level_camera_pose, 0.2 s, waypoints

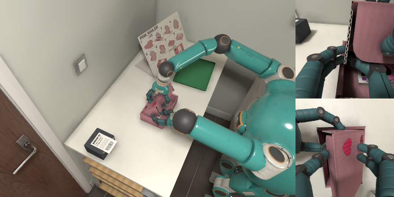R 49 925 705, -16 98 -8, -89 -11 44, 53, tips 0 -39 145, 12 32 147, -12 32 147. L 38 988 660, -86 31 41, 43 0 90, 0, tips 0 9 144, 12 -5 146, -12 -6 147. Base. Camera 1880, 0 78 62, 100 0 0
R512731426484598492411489544053t500500500i500500500m500500500 L509747415414531541543500590000t500500500i500500500m500500500 B500500500

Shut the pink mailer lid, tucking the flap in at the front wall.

R513732426483598493411488544051t500501500i500499500m500499500 Lt500502500i500498500m500498500
